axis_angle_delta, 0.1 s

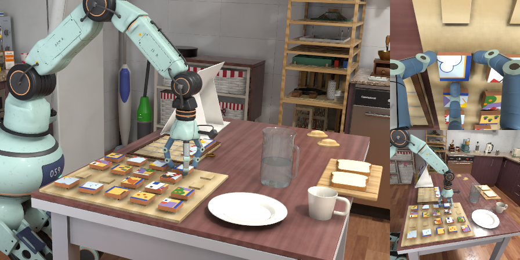R 507 -72 31, 0 0 -100, -63 -77 0, 61, tips 0 -39 146, 34 19 146, -33 19 146. Base. Camera 852 -1445 527, -22 94 -26, 97 23 4

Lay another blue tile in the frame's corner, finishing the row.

position: 0.0 0.0 -0.1; rotation: -0.05 -1.00 0.05 0.1; gripper: 3.9; thumb: 0.0 0.6 0.0; index: -0.7 -0.4 0.0; middle: 0.6 -0.4 0.0
